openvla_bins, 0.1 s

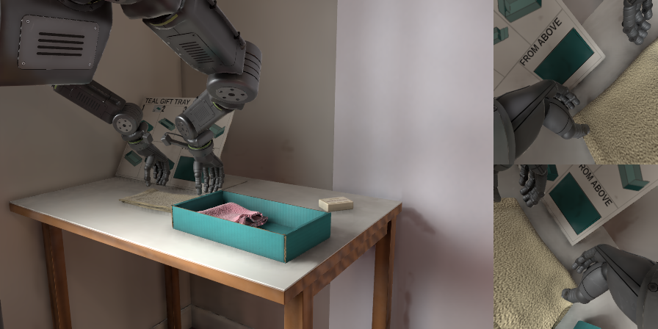R -114 67 1176, -3 100 7, 31 -5 95, 39, tips 12 14 105, 17 65 105, 3 65 105, -11 66 102, -23 67 92. L -261 51 1273, -7 99 9, -62 3 -79, 39, tips 12 -14 105, 18 -65 105, 3 -65 105, -10 -65 102, -23 -67 92. Base. Camera 1082, -1 -98 -20

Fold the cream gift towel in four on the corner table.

127 124 127 129 123 128 135 128 128 128 128 129 128 128 129 128 128 129 128 128 128 128 128 127 128 128 128 128 128 128 128 128 128 128 128 128 128 128 128 128 128 128 128 128 128 128 128
